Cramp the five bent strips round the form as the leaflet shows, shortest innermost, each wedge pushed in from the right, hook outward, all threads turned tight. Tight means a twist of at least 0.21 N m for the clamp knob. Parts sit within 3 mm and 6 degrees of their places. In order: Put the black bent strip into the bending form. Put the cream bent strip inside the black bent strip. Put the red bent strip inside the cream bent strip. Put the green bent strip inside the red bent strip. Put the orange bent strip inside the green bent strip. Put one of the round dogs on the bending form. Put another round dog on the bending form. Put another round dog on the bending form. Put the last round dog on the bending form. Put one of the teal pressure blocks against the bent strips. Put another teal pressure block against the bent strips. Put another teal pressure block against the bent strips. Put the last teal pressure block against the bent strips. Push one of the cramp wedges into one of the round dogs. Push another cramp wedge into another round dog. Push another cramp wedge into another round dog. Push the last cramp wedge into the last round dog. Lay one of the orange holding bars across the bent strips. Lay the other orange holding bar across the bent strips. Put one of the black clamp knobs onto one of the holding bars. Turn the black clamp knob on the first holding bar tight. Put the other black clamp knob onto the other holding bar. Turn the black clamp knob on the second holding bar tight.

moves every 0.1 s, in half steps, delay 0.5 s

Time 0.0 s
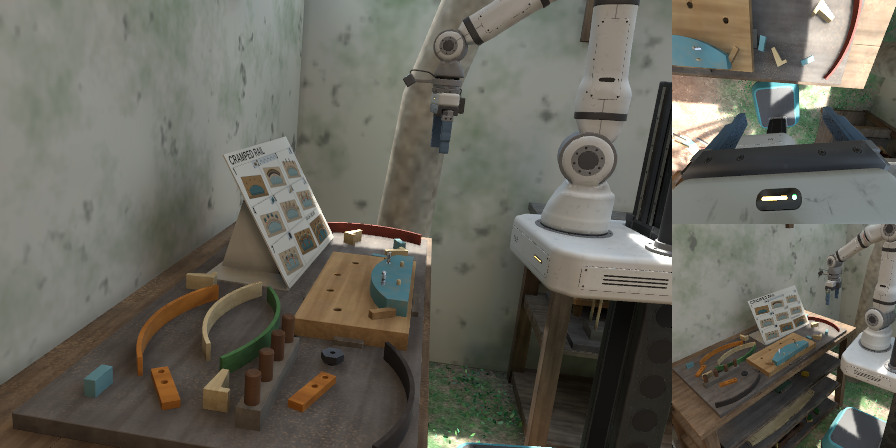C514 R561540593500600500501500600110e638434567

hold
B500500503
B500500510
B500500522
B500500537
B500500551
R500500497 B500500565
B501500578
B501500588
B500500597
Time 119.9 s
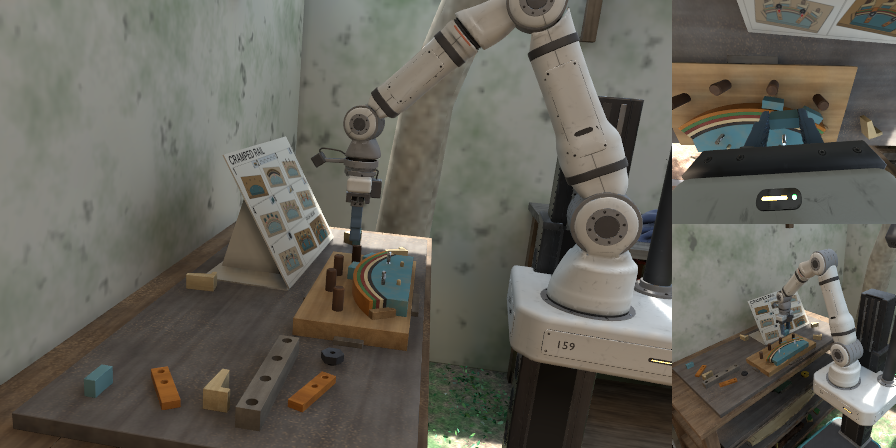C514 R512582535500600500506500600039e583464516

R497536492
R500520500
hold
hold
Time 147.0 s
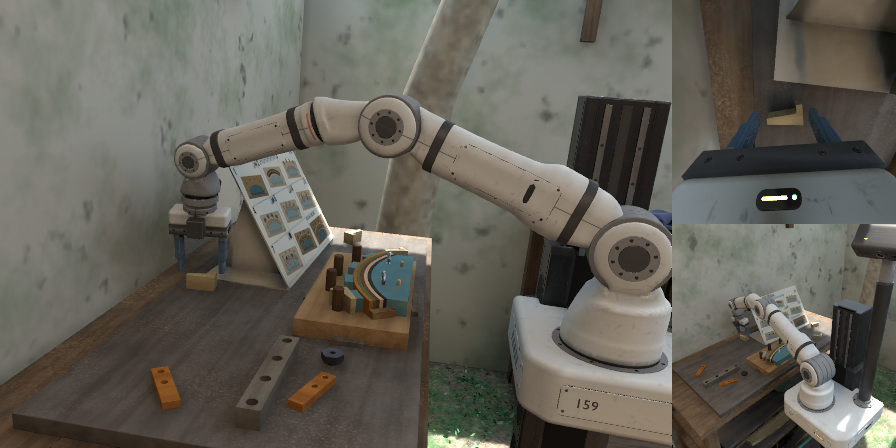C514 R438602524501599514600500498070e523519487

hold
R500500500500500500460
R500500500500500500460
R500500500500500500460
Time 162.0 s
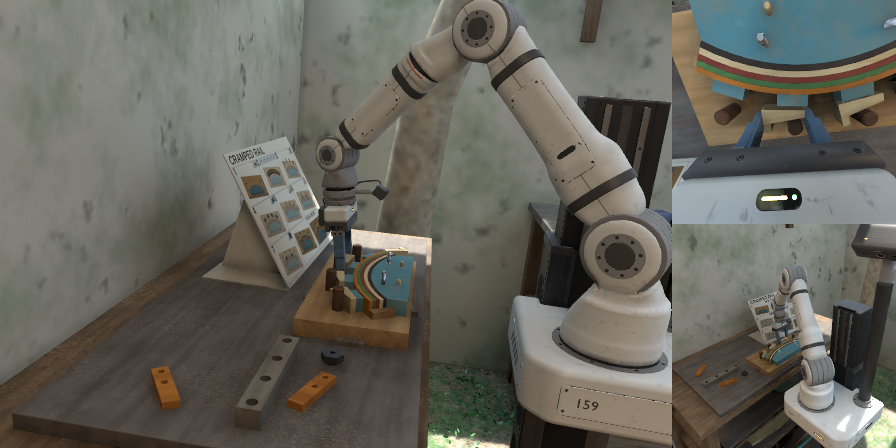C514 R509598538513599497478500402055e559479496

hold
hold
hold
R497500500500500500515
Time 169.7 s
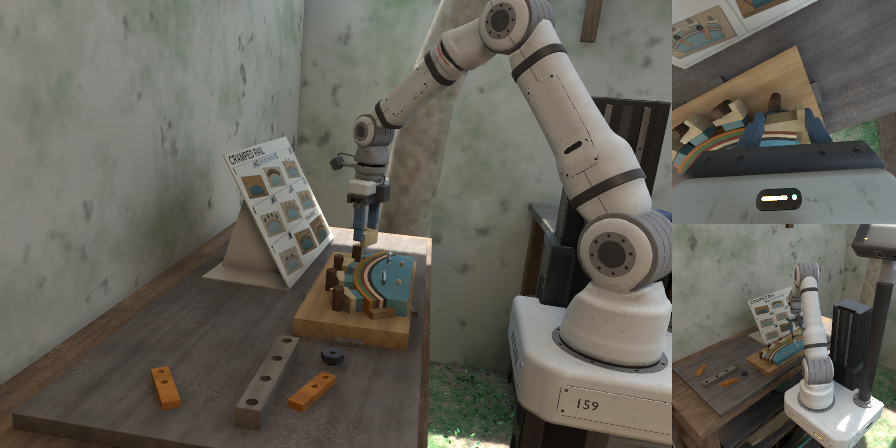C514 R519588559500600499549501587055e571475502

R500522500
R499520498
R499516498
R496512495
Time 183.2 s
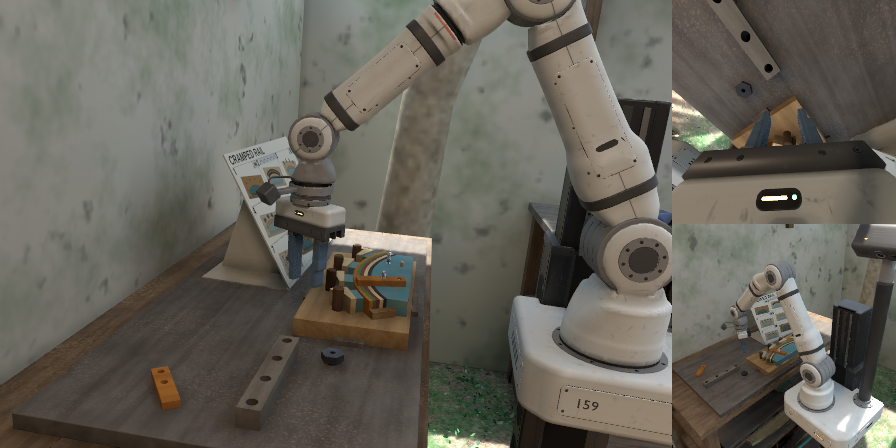C514 R488584469500600500419500559038e563468461

R410524416498436501500
R421536427498446501500
R442552448498462501500
R464556470498480501500
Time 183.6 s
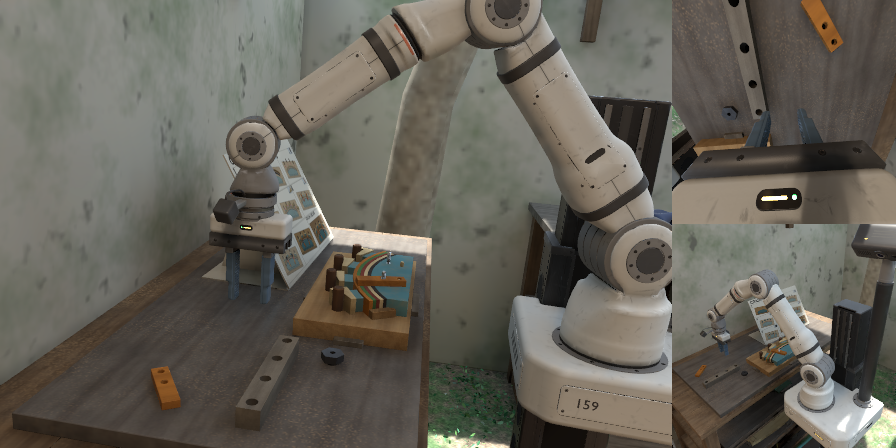C514 R469586450500600500401500512038e549477453

R483548488500492503500
R495532496
R500514500500500500500
hold
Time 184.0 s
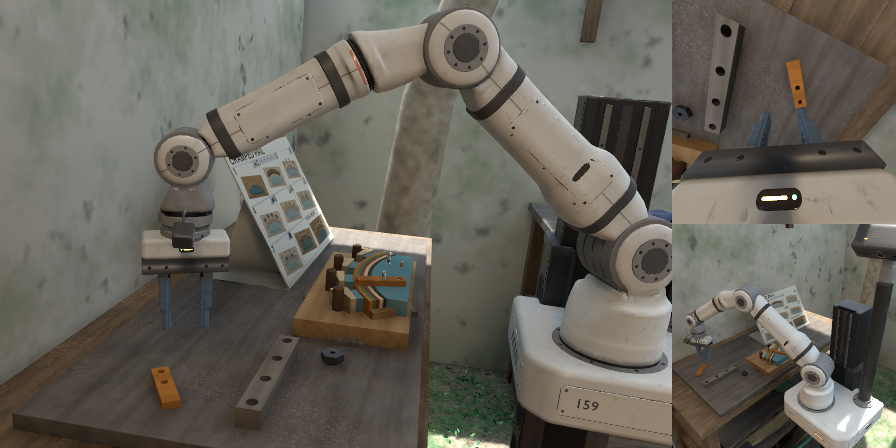C514 R450590432500600500406500466038e535492445

hold
hold
hold
R505512496
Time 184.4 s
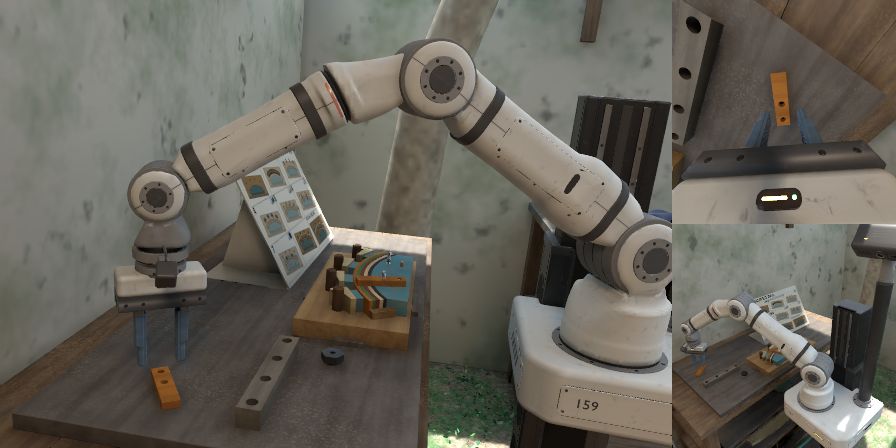C514 R446600428500600500410500457038e529500442

R510524493
R508532491
R504532495
R502526499
R502518499
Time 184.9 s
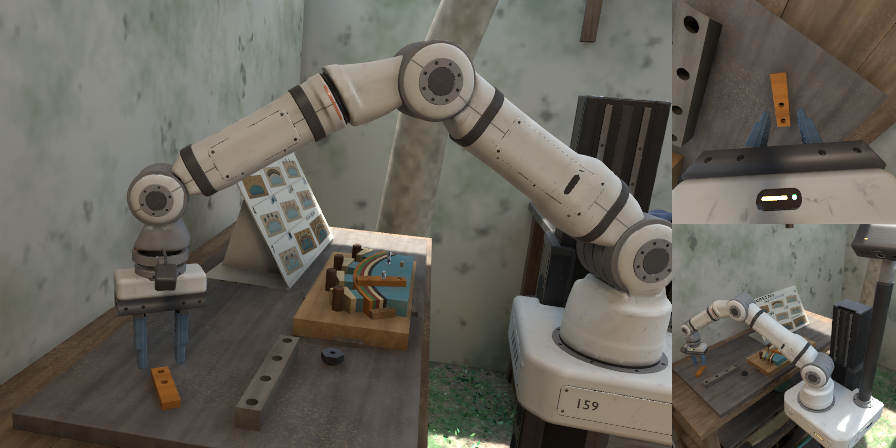C514 R446601428500600500409500458038e529500442

R502510499
hold
hold
hold
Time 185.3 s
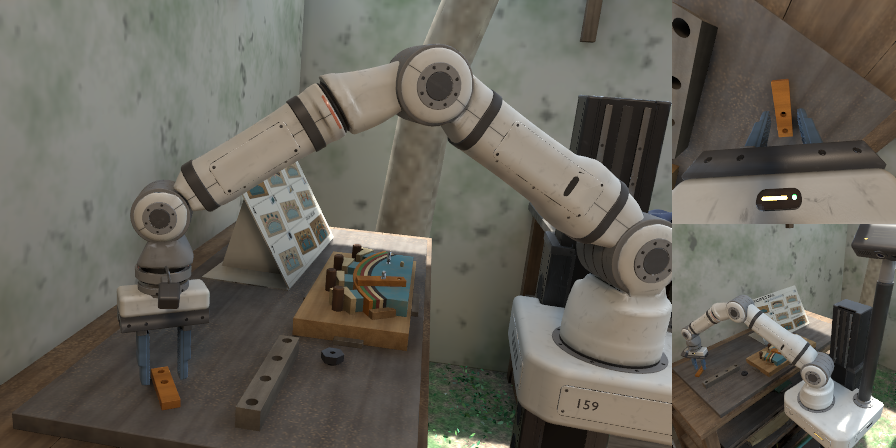C514 R447607426500600500409500458038e528502441

R500500500500500500462
hold
hold
hold
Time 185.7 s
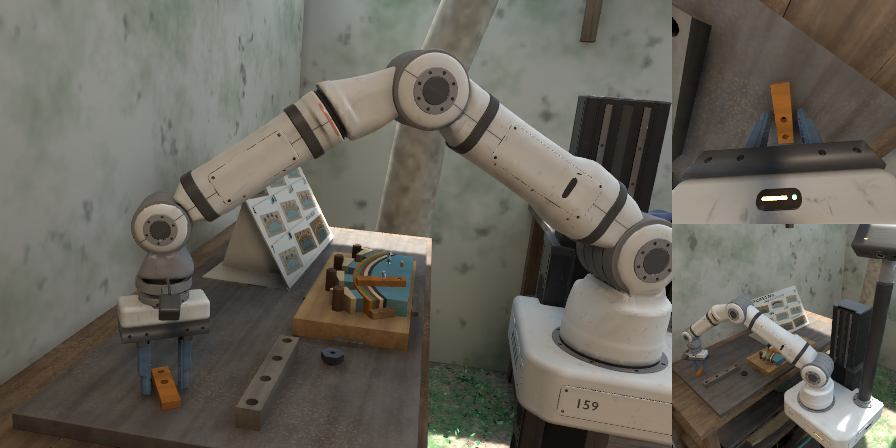C514 R447609426500600500409500458038e527503441

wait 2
R500488500
R500468500
R502442503
R509420511500502500500
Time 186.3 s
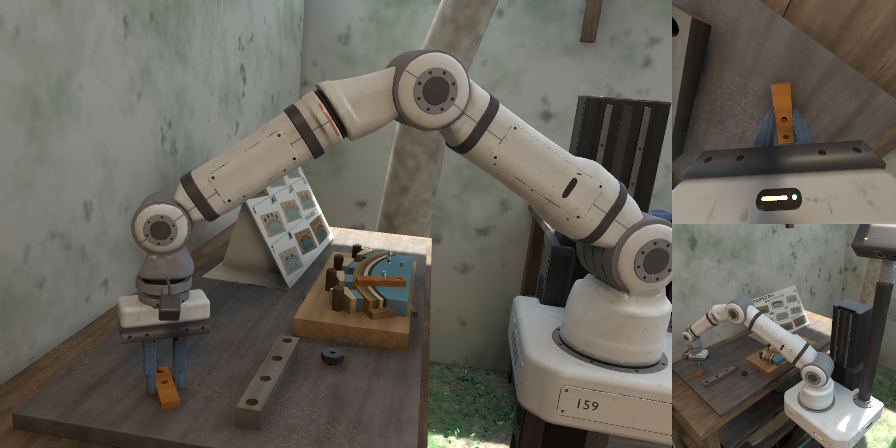C514 R447610426500600500409500458023e527503441

R521414527500512500500
R539422551500528500500
R557440574502544499500
R571460592500558497500
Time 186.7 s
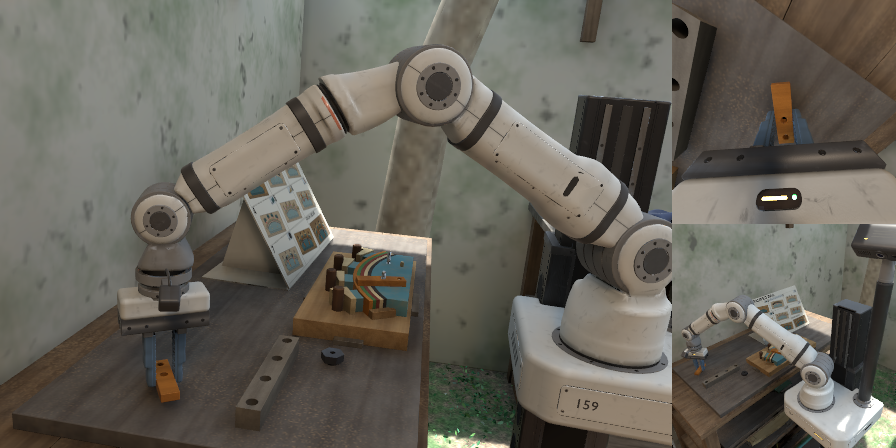C514 R447605426500600500409500458023e528502441

R576476598499568498500
R578486601500574500500
R579488603502574499500
R579490603502572499500
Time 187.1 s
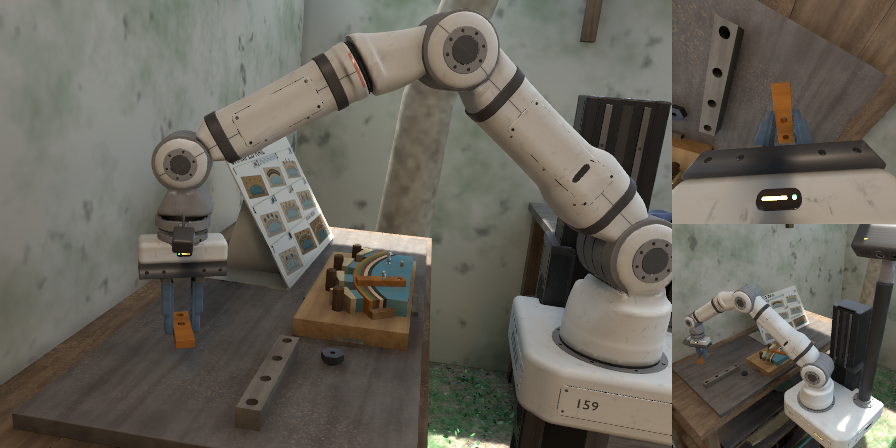C514 R453589434499600500404499471023e536491445

R578490601502572499500
R578492601500574500500
R578492601500574500500
R578492601502572499500
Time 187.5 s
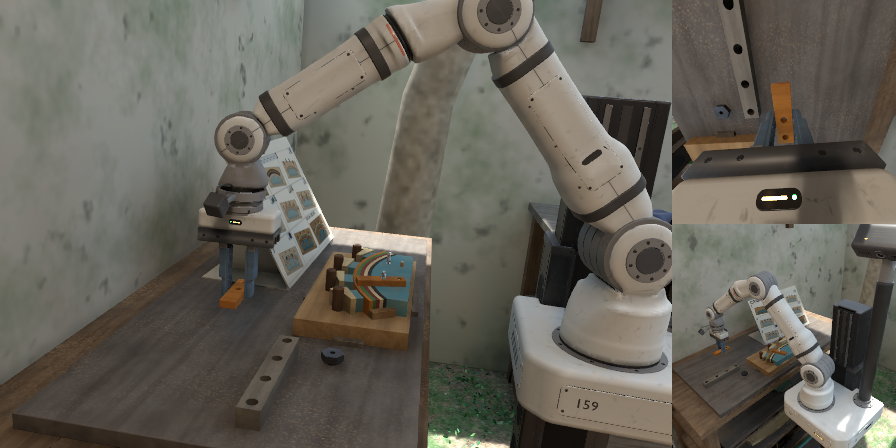C514 R469584455500600499402500521023e548477455

R578490601500572497500
R578490601502572499500
R577492603502572499500
R578492601502572499500
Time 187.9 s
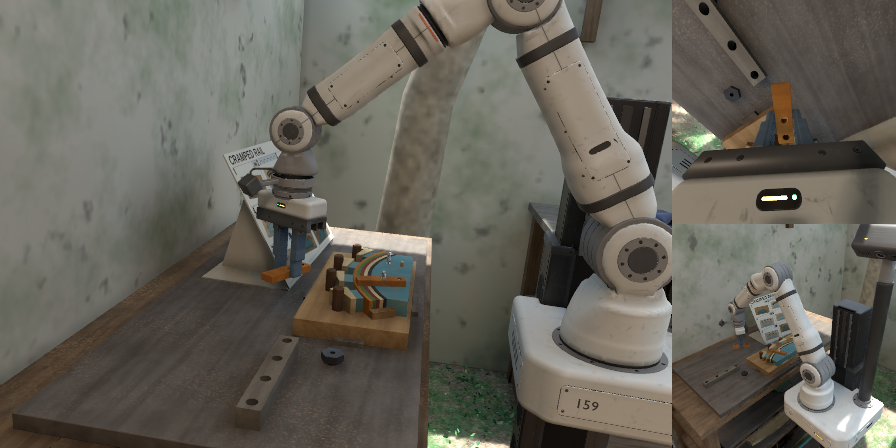C514 R485582477499600499427500568023e560469464

R578492601500574500500
R577494603500572500500
R574498599502564499500
R569502593502550499500
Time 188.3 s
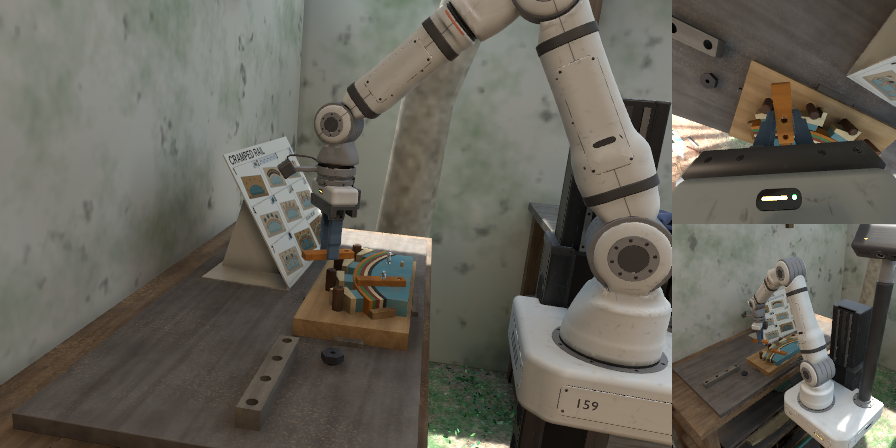C514 R502580499499600500472500596023e571464471

R558510579502534499500
R544522560502518499500
R525530539
R511530517
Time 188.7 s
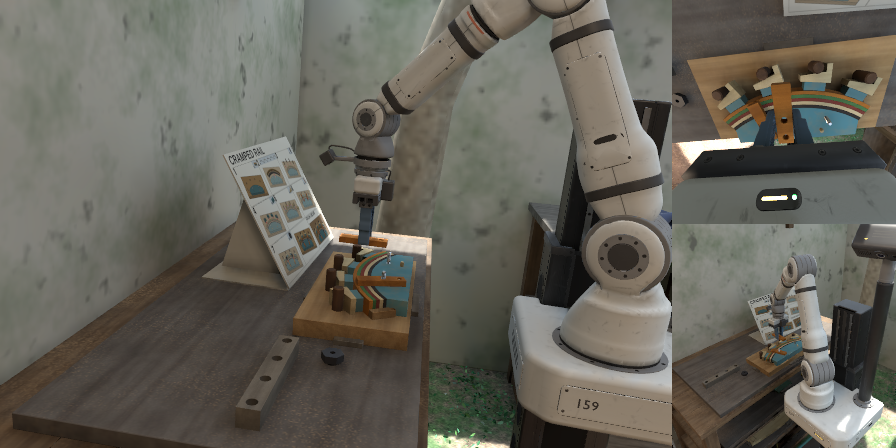C514 R519578520499600499524501597023e580462477

R502522503500500500500
R499512498
hold
hold
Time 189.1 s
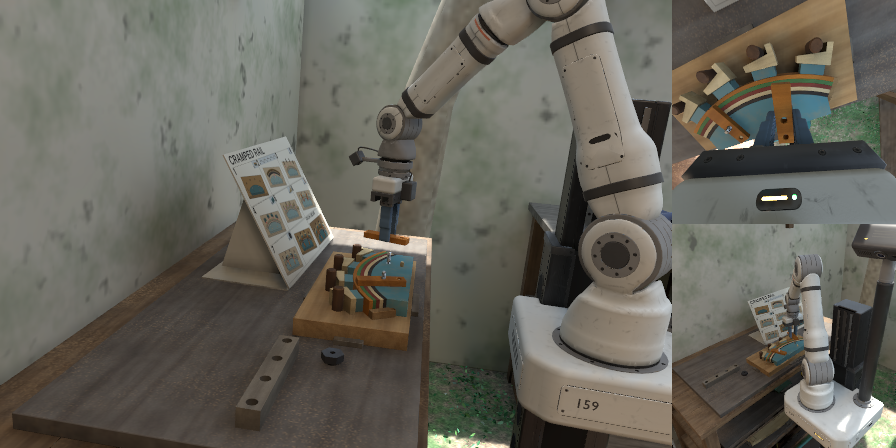C514 R530582536499600500545500589023e583463484

hold
R500510500
R503520500
R501528502
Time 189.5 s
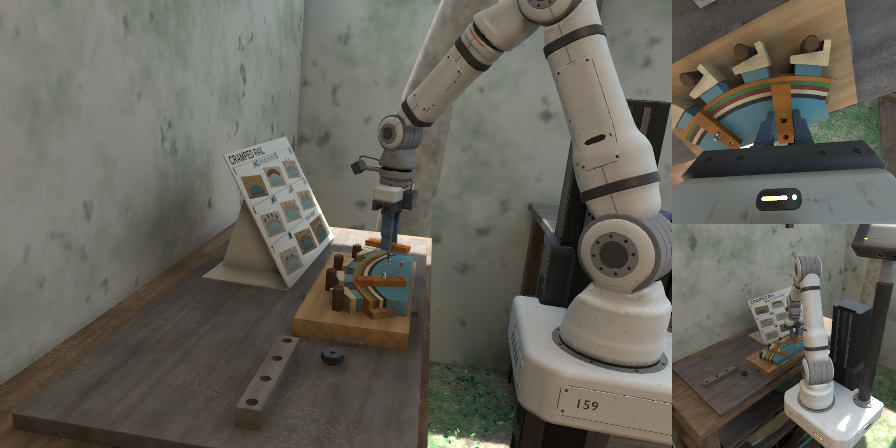C514 R531586537499600500545500589023e581465487

R500528500
R500526500
R500520500
R500512500
hold
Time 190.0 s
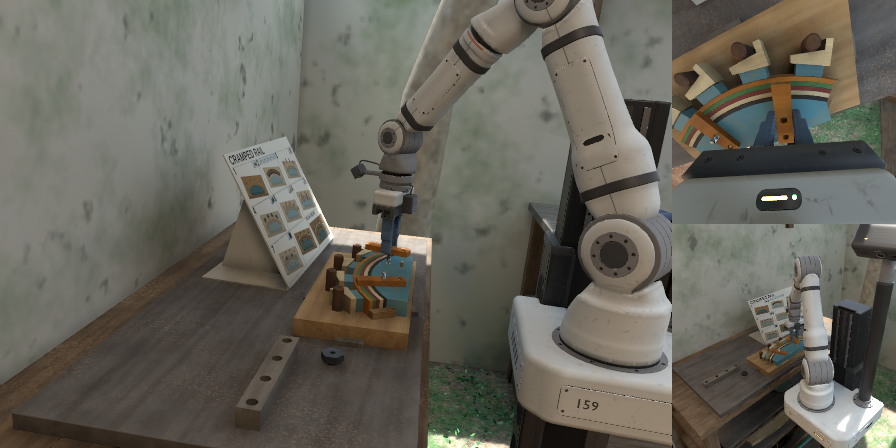C514 R531588537499600500545500589023e580465488

hold
R500500500500500500522
hold
hold
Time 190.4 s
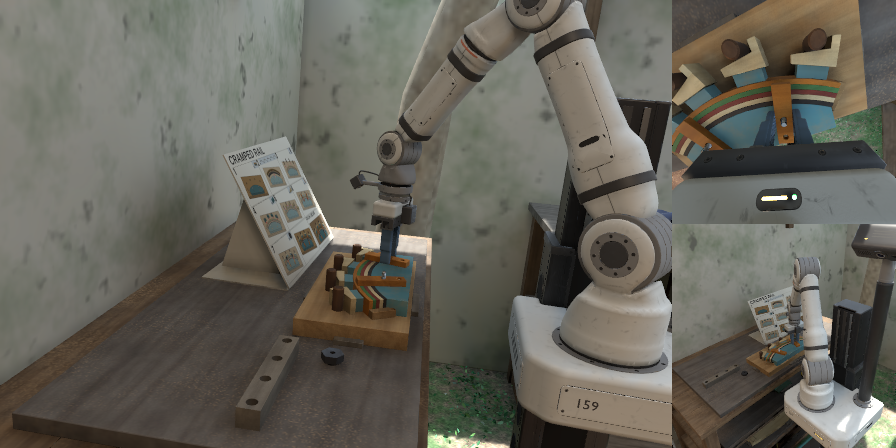C514 R531593537499600500545500589023e578467490

hold
hold
hold
R499498498
R499486498
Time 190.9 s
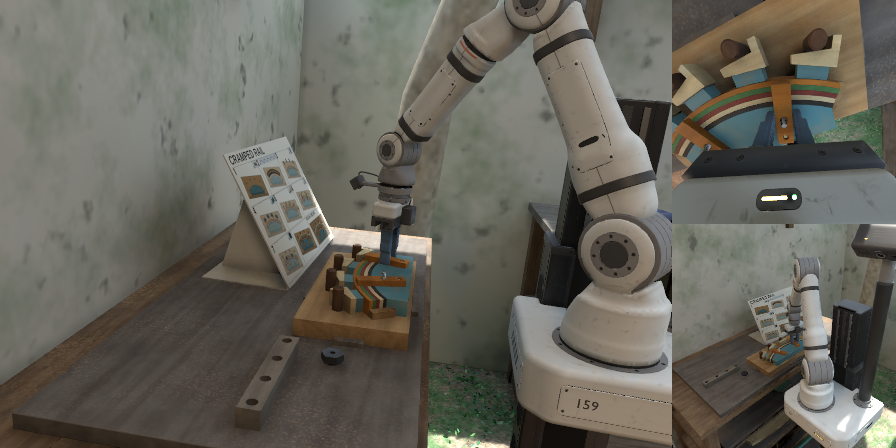C514 R531594537500600500545500589029e577467491

R499472498
R499460496
R497456487500498500500
R488462461500486500500
R477474434499470498500
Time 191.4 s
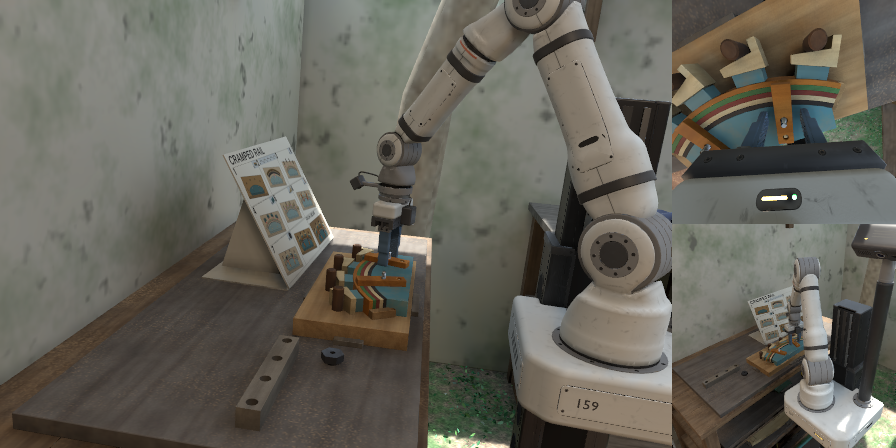C514 R531594537499600500545500589045e577467491

R470486415499446498500
R469496408500428500500
R469502408500418500500
R469506408500416500500
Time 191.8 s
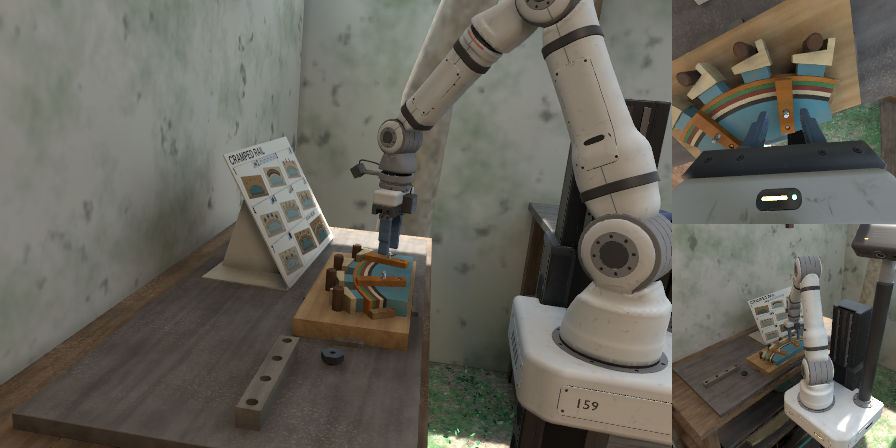C514 R530586536499600500544500590045e581464487

R468506409498416501500
R469506408498418501500
R469506408500418500500
R468506409500418500500
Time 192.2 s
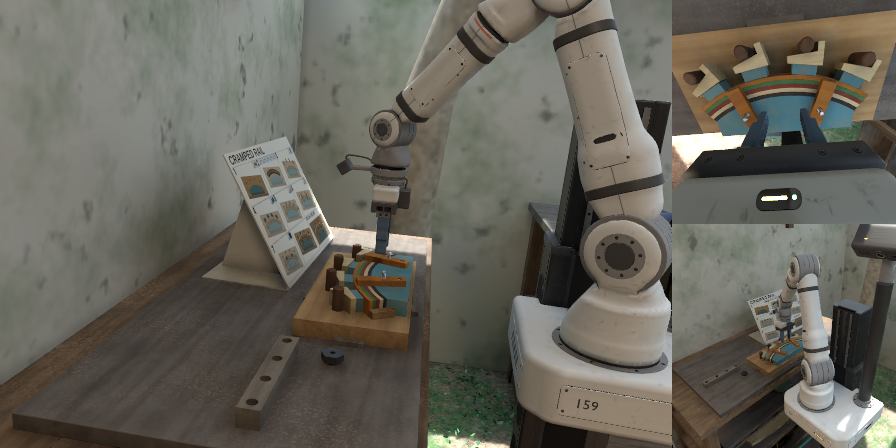C514 R525582519500600500510500599045e582462478

R468506409497416500500
R468506409497416500500
R468508409500418500500
R468510409500418500500
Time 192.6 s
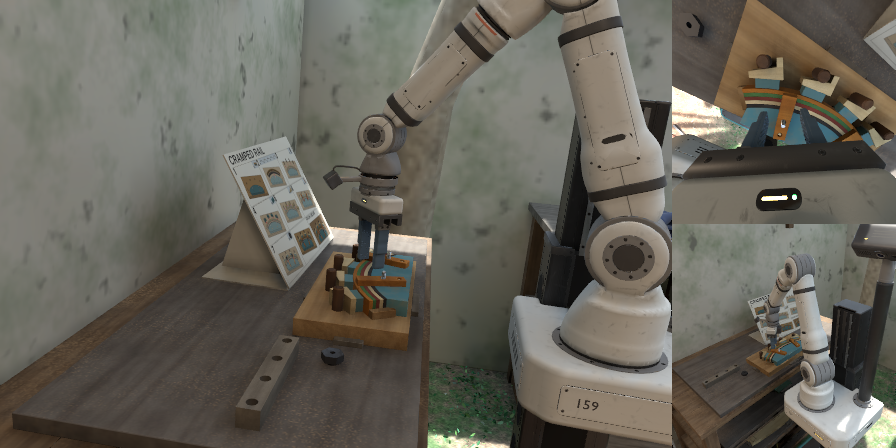C514 R518584500500600500451500587045e581461471

R469518410498418501500
R471528416498424501500
R477544434498442501500
R484554457498462501500
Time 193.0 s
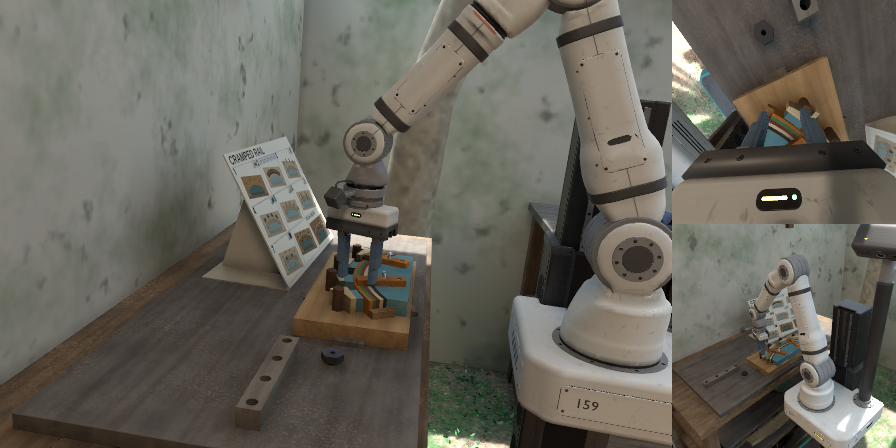C514 R512585480500600500409500542045e578461464

R491550479499482498500
R497536492499494498500
R499518498
hold
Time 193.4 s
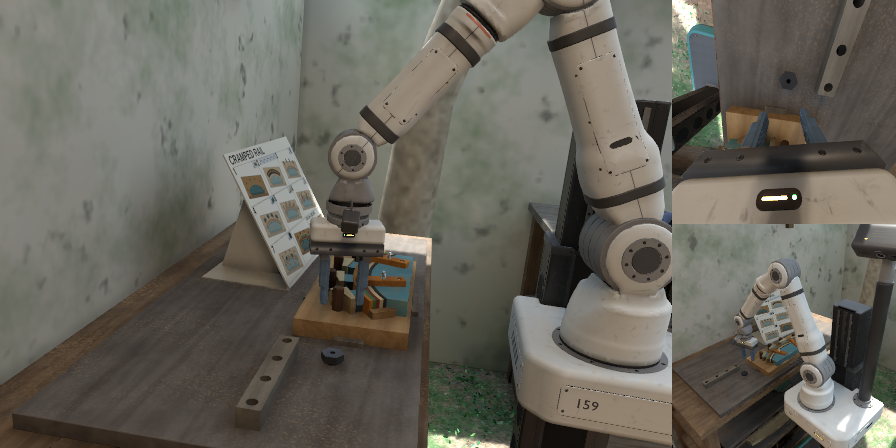C514 R505589461500600501401500485045e571463458

hold
hold
R503512498
R506526495
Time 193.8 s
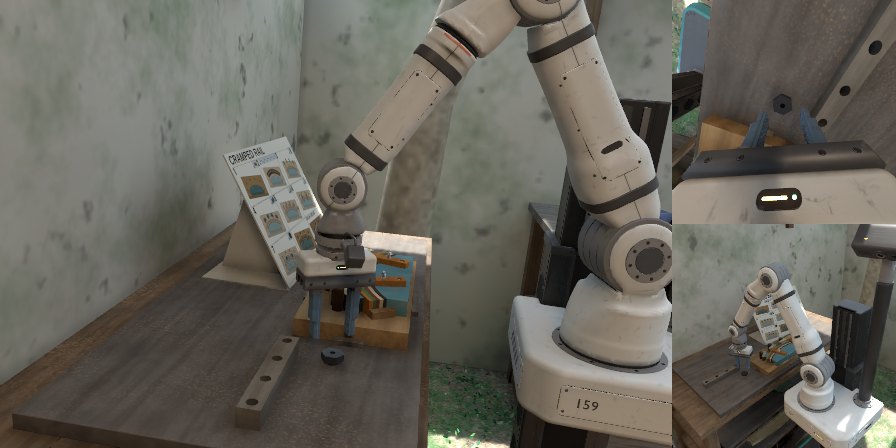C514 R503599454501600500406501467045e563468456

R505534496501500502500
R502530499
R500524500
R500518500
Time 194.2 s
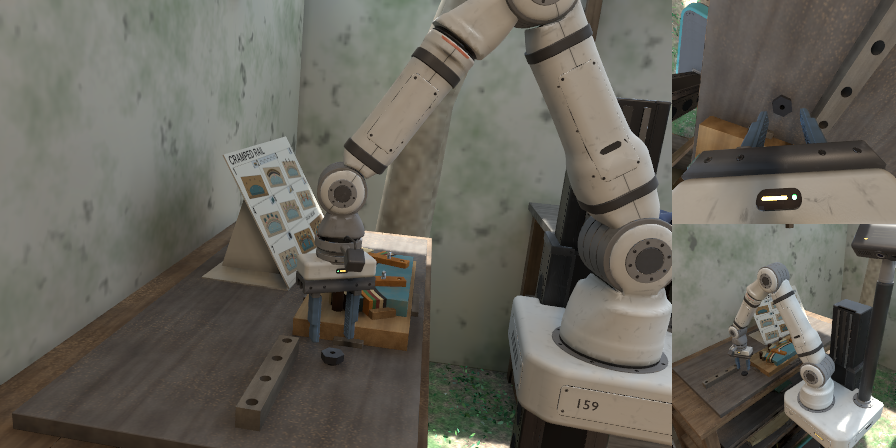C514 R503600454500600500406500467045e562468456

R500510500
hold
hold
R500500500
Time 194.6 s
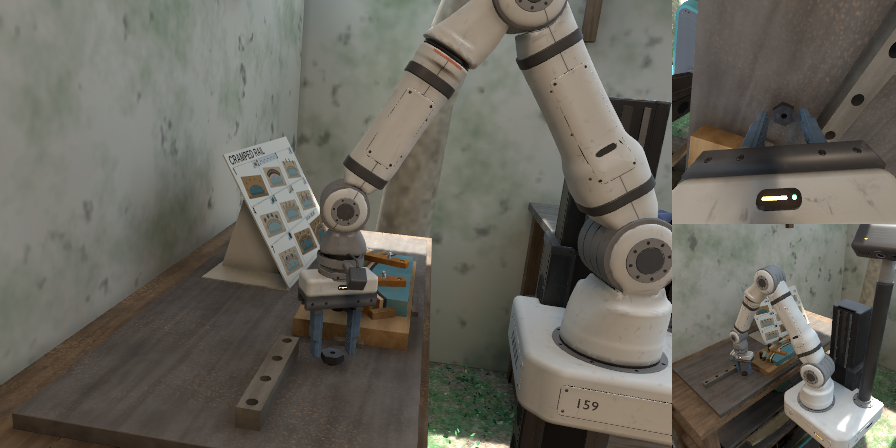C514 R504606454500600500406500467045e558470455

R500500500498500501460
R500500500498500501460
R500500500500500500460
R500500500500500500465
hold
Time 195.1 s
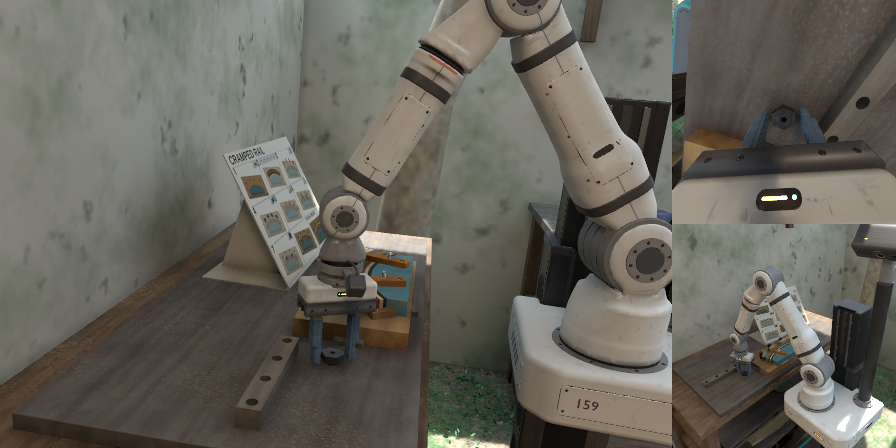C514 R504608454500600500406500467045e556471455

hold
R500496500
R500478500
R501452502
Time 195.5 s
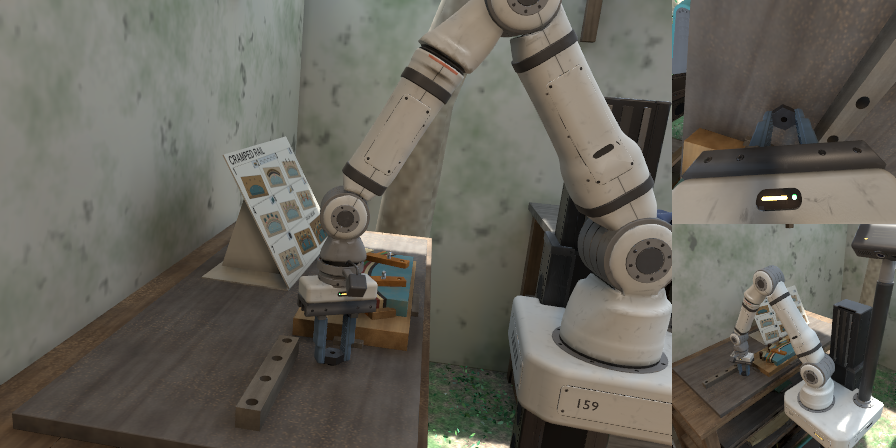C514 R504608454499600500406499467030e557471455

R505422506
R508404514502498499500
R517412535502496499500
R525432559499494498500
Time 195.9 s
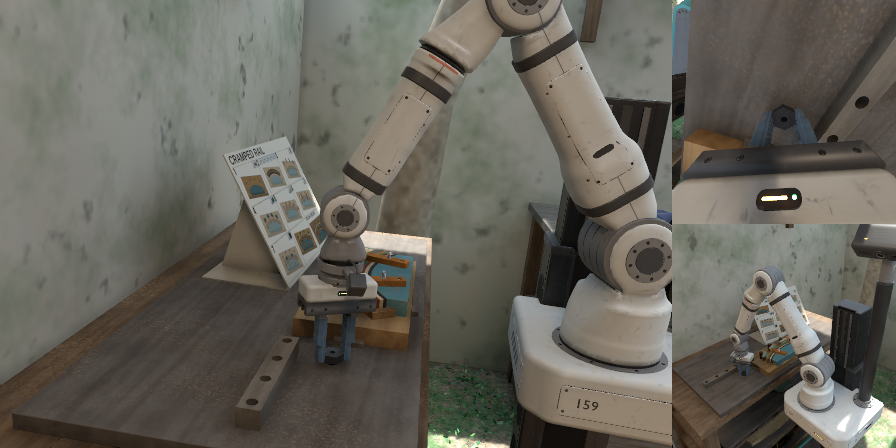C514 R504608454499600500406499467030e557471455

R537454588499492498500
R547468607502492499500
R553476618502490499500
R554478620502490499500
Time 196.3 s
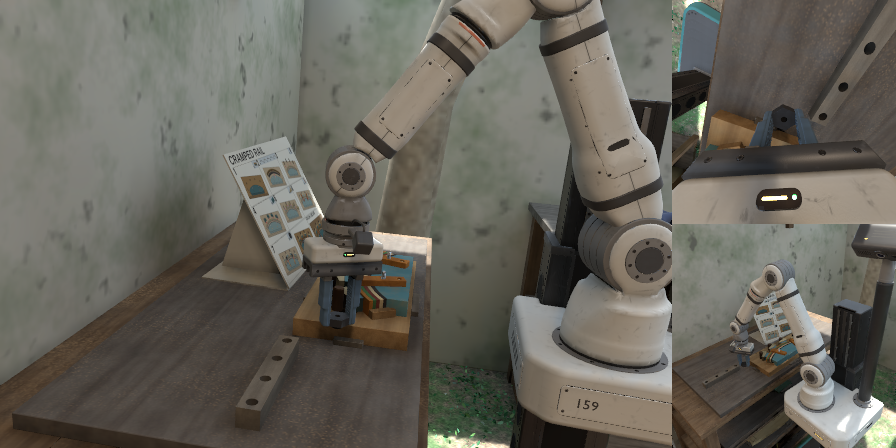C514 R505591456499600500406499466030e568465456

R552482617502492499500
R546490606503492500500
R536506583
R524524557502496499500
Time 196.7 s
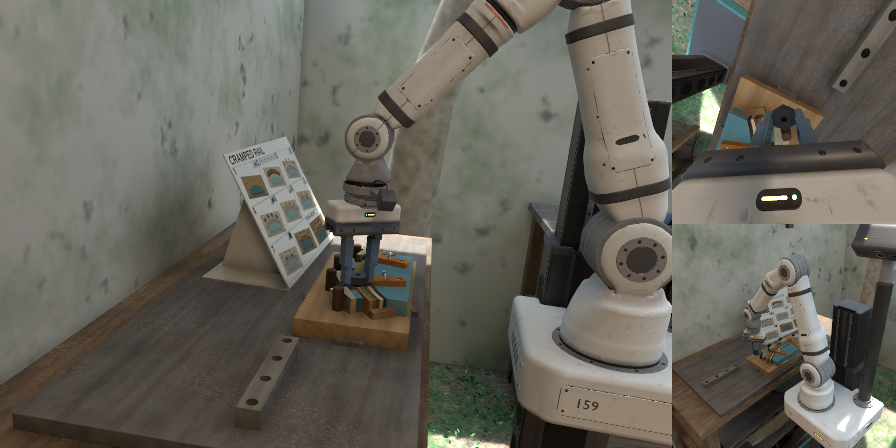C514 R513581476499600499408499461030e581460462

R513534530
R503534510
R500520500
hold
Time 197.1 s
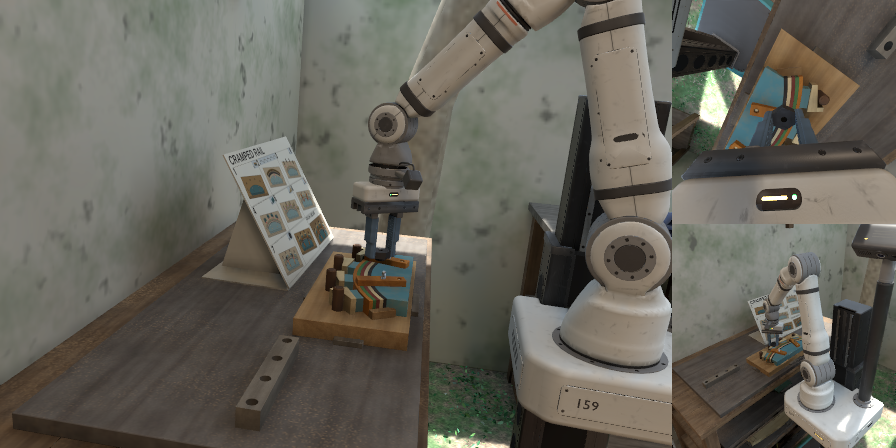C514 R524578499499600500411499455030e588458467

hold
R500508500
R500516500
R500520500
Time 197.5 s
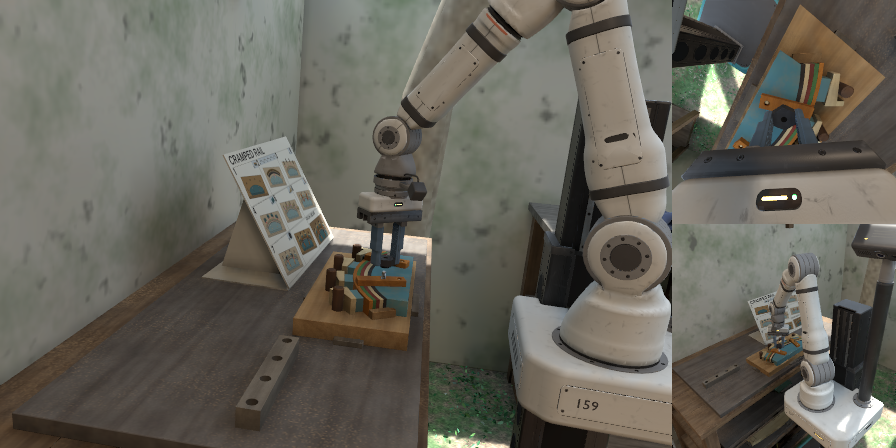C514 R526585505500600500411500454030e585460472

R500516500
R499510498
hold
hold
R500502500501546502500
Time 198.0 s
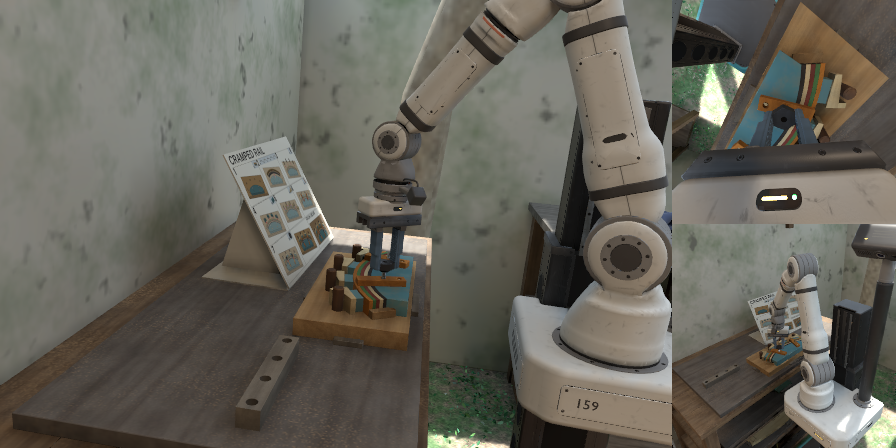C514 R526587505500600500411500454030e583460473

R500502500501592502500
R500502500500612500500
R500500500500614500500
R498500501500614500500
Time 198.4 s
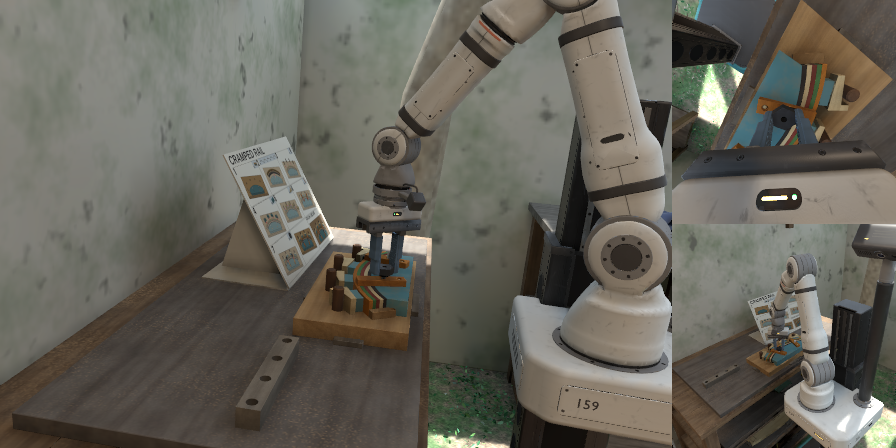C514 R526588505500600500411500454030e582461473

R497500500500614500500
R497500500500614500500
R497500500500612500500
R497500500500612500500
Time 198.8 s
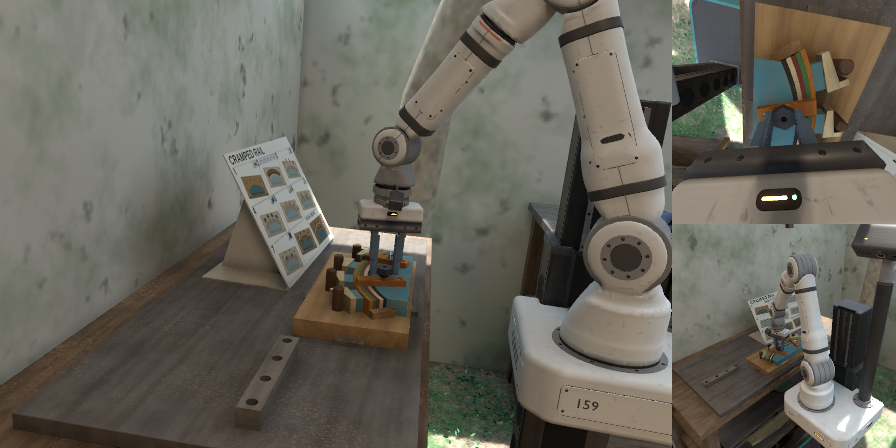C514 R526588505499600500400499504030e582461473

R497500500500612500500
R498500501501614502500
R498500501501614502500
R497500502500612500500
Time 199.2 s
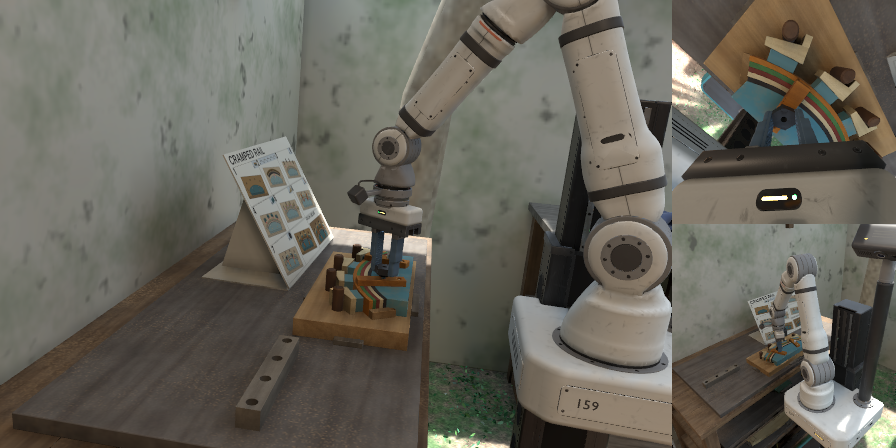C514 R526588505500600500436500577030e582461473

R497500502501612502500
R497500502501612502500
R497500502501612502500
R497500502501614502500
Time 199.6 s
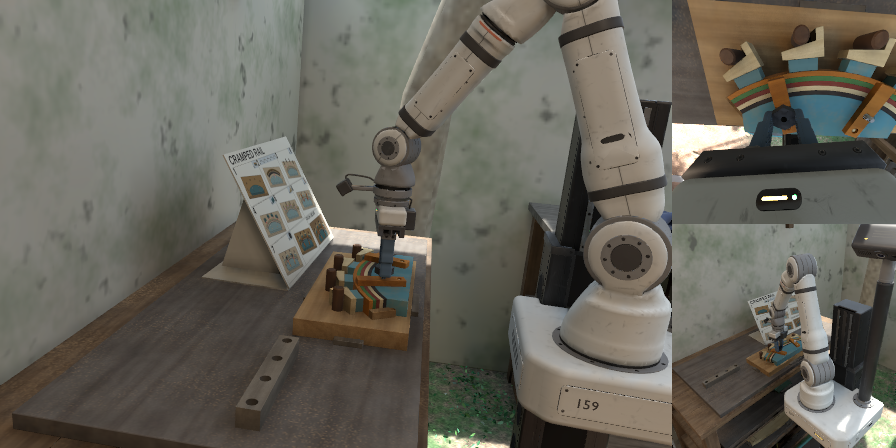C514 R526588504500600500513500599030e582461473

R497500502501614502500
R498500501501612502500
R500500503501612502500
R500500503501612502500
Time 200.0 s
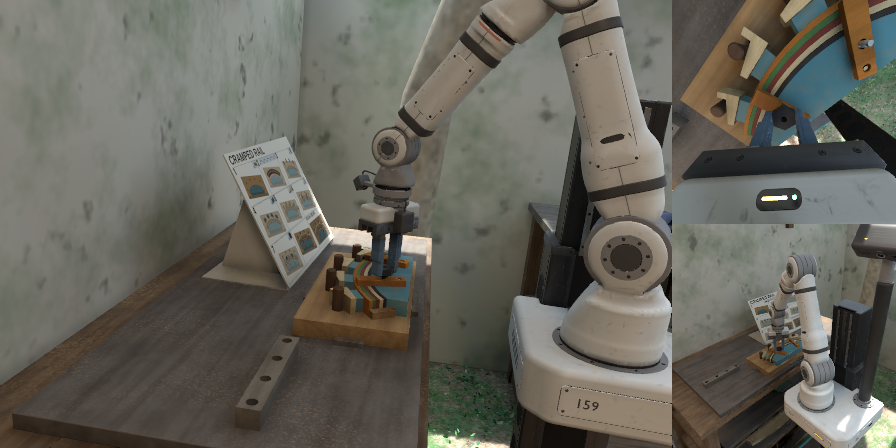C514 R526589504500600500581500558030e582461473

R500500503501612502500
R500500503501614502500
R500500503501614502500
R500500503501612502500
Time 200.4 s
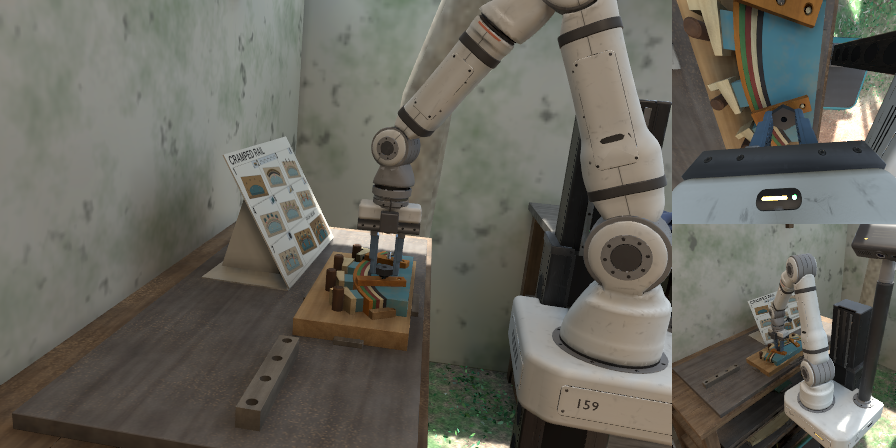C514 R526589504500600500598500480030e582461473

R500500503501604502500
R500500503501568502500
hold
hold
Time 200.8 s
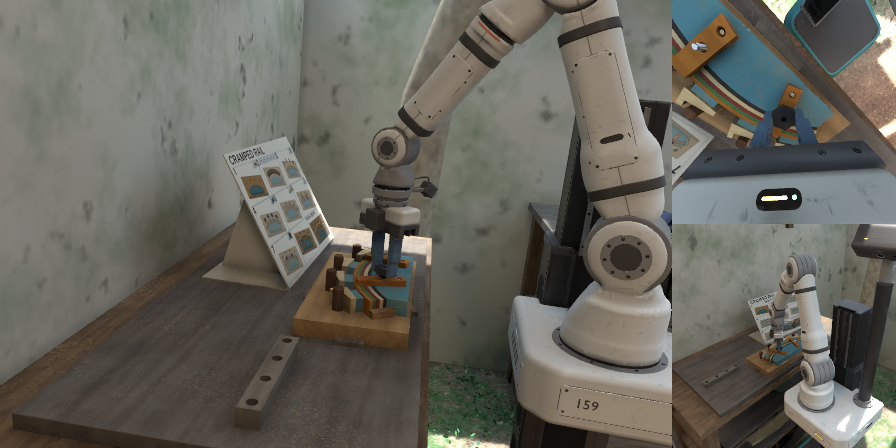C514 R526589504500600500552500414030e582461473

hold
R500500500503500500513
hold
hold
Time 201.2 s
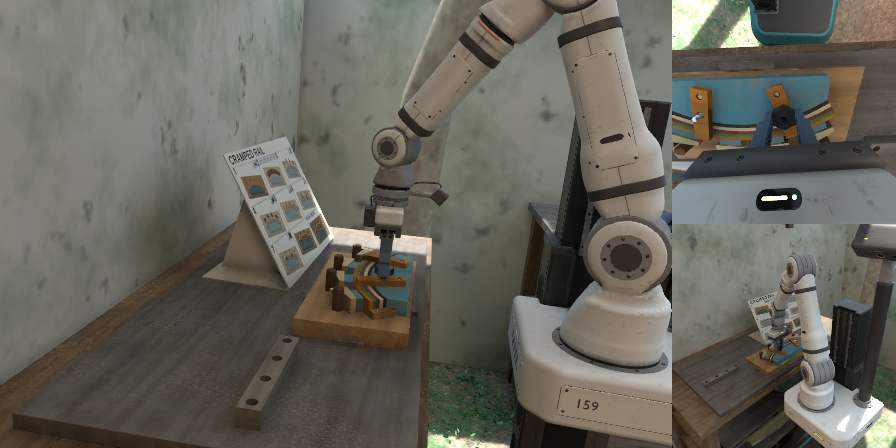C514 R526589504500600500485500401030e582461473

hold
hold
hold
R500500500500474500500
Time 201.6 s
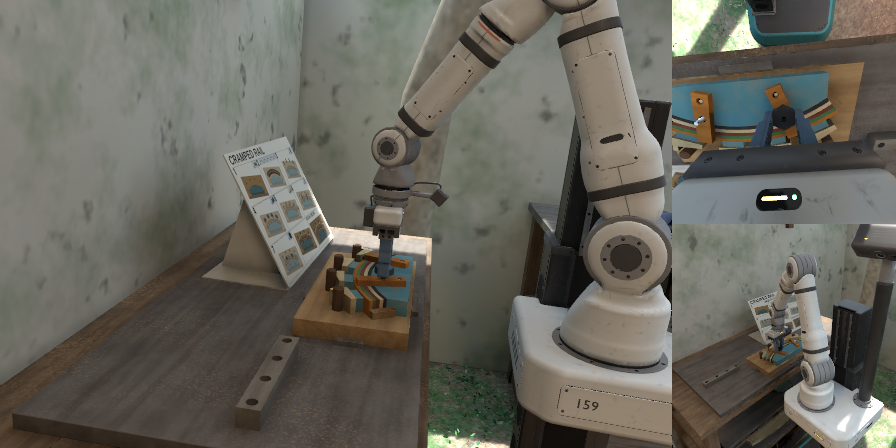C514 R526589504500600500483500401030e582461473

R500500500500428500500
R500500500500394500500
R500500500500382500500
R500500500502380499500
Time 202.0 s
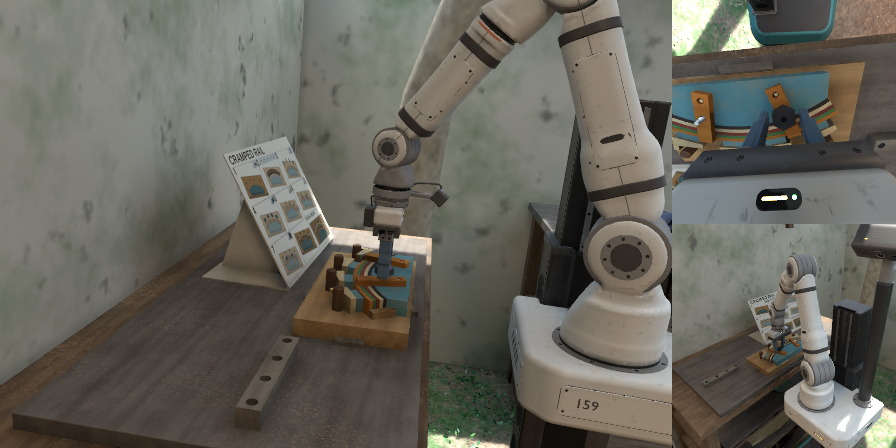C514 R526589504500600501483501401043e582461473

R500500500502380499500
R500498500499380498500
R500498500499380498500
R500500500500380500500
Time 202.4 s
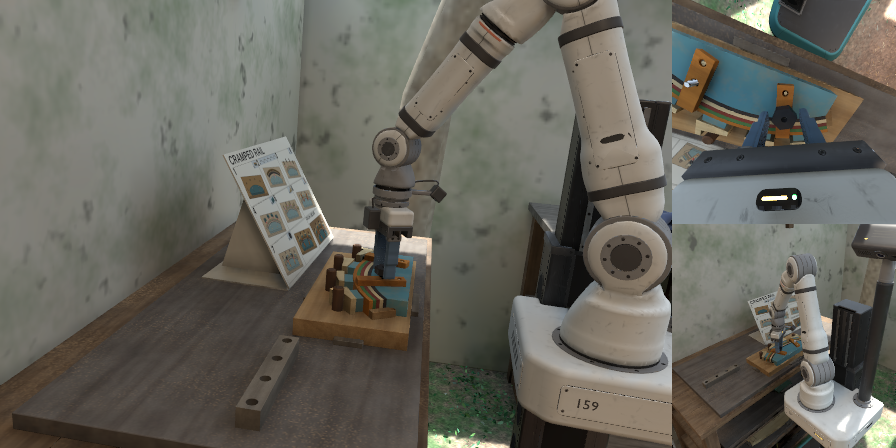C514 R526589504499600500537501407043e582461473

R500500500502382499500
R500500500502382499500
R500500500500380500500
R500500500500380500500
